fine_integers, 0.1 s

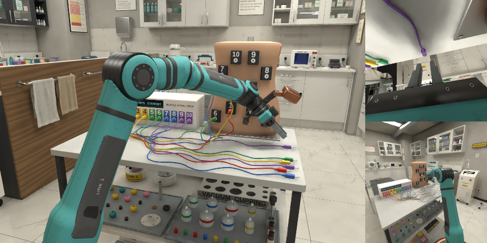R 483 -772 58, -28 -65 -71, 92 -40 0, 21. Camera -531 -265 411, 96 -10 -27, -10 -100 0
48262,-77199,5849,21452,14132,-8894,2087

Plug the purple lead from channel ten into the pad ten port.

47628,-78555,2882,21452,14143,-8893,2087
